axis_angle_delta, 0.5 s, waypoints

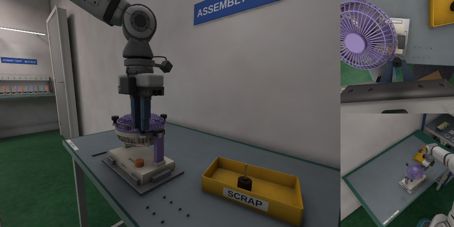R 398 -317 169, -1 0 -100, -12 -99 0, 20. Base. Camera 98 -593 275, 83 53 -19, 54 -84 1

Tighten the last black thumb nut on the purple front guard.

position: 0.1 -0.4 0.0; rotation: 0.00 0.00 1.00 51.0; gripper: 3.5
